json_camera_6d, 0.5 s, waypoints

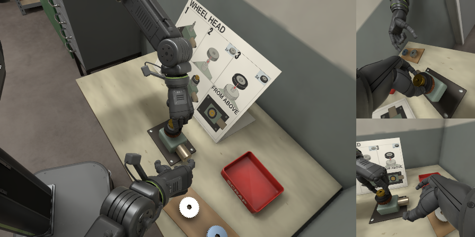R -9 108 552, -13 -19 97, 99 -3 13, 45, tips 12 0 104, 13 79 105, 5 37 62, -8 34 55, -18 33 50. L -13 12 651, -9 55 83, -23 -82 52, 21, tips 13 -16 105, 12 -62 105, 6 -36 62, -8 -34 55, -18 -32 50. Base. Camera 1458, 9 -56 -82
{"right": {"position": [-0.009, 0.108, 0.552], "rotation": [-0.006, -0.982, -0.187, 0.992, -0.030, 0.126], "gripper": 0.045, "thumb": [0.012, 0.000, 0.104], "index": [0.013, 0.079, 0.105], "middle": [0.005, 0.037, 0.062], "ring": [-0.008, 0.034, 0.055], "little": [-0.018, 0.033, 0.050]}, "left": {"position": [-0.013, 0.012, 0.651], "rotation": [-0.968, 0.148, -0.204, -0.235, -0.822, 0.519], "gripper": 0.021, "thumb": [0.013, -0.016, 0.105], "index": [0.012, -0.062, 0.105], "middle": [0.006, -0.036, 0.062], "ring": [-0.008, -0.034, 0.055], "little": [-0.018, -0.032, 0.050]}, "base": [0.000, 0.000, 0.000]}

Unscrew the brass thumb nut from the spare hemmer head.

{"right": {"position": [-0.009, 0.109, 0.552], "rotation": [-0.006, -0.982, -0.187, 0.991, -0.030, 0.127], "gripper": 0.045, "thumb": [0.012, 0.000, 0.104], "index": [0.013, 0.079, 0.105], "middle": [0.005, 0.037, 0.062], "ring": [-0.008, 0.034, 0.055], "little": [-0.017, 0.033, 0.049]}, "left": {"position": [-0.013, 0.012, 0.651], "rotation": [-0.918, -0.365, 0.154, 0.386, -0.742, 0.548], "gripper": 0.001, "thumb": [0.013, -0.028, 0.103], "index": [0.014, -0.050, 0.103], "middle": [0.006, -0.036, 0.060], "ring": [-0.008, -0.034, 0.053], "little": [-0.018, -0.033, 0.049]}, "base": [0.000, 0.000, 0.000]}
